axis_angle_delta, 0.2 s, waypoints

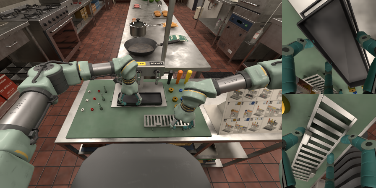R 386 -196 840, 0 0 -100, -100 -1 0, 68, tips 0 -60 146, 27 20 145, -27 20 145. L 526 59 858, 0 0 -100, 100 1 0, 84, tips 0 67 145, 34 -23 146, -36 -23 146. Base. Head 0 48. Camera 106 -1 1383, 67 0 -75, 0 -100 0

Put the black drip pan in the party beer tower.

right position: 0.0 0.0 0.0; rotation: -0.78 0.53 -0.34 0.1; gripper: 5.3; thumb: 0.0 2.8 -0.2; index: -0.2 -1.8 -0.4; middle: 0.1 -1.8 -0.4
left position: 0.5 0.2 -0.1; rotation: -0.92 -0.34 -0.17 0.2; gripper: 6.7; thumb: 0.1 -2.9 0.0; index: -1.6 1.3 -0.5; middle: 1.9 1.3 -0.6
